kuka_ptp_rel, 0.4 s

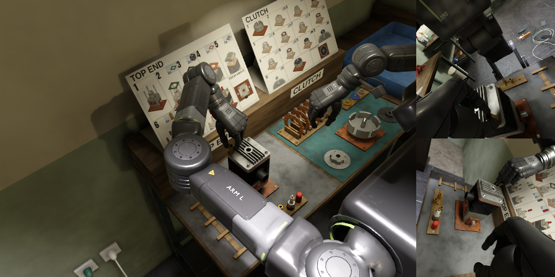R joints 85 79 -83 131 96 -56 -9, 338 -219 1082, 0 0 -100, 51 86 0, 13, tips 16 27 124, 16 66 126, 6 44 74, -10 40 66, -21 39 59. L joints 92 8 -93 53 126 -107 -117, 461 38 1080, 0 0 -100, 97 23 0, 3, tips 21 -34 124, 16 -60 125, 6 -45 62, -10 -43 56, -22 -42 50. Torso joints 392. Base. Camera -42 435 1787, 58 -37 -72, -62 -78 -10

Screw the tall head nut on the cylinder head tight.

R: PTP_REL {A1 -5.50, A2 -12.54, A3 -3.95, A4 7.05, A5 -27.45, A6 -0.79, A7 33.97}
R: GRIP(12.5)
L: PTP_REL {A1 2.33, A2 2.15, A3 -0.32, A4 2.71, A5 2.94, A6 0.73, A7 3.86}
L: GRIP(13.3)
L: SET_thumb({thumb_x -2.7, thumb_y 7.9, thumb_z 0.1})
L: SET_index({index_x -1.0, index_y -8.4, index_z -0.1})
L: SET_middle({middle_x 0.0, middle_y -1.7, middle_z 3.3})
L: SET_ring({ring_x 0.5, ring_y 1.5, ring_z 4.3})
L: SET_little({little_x -0.4, little_y 1.0, little_z 1.1})
SET_torso({t1 1.4})
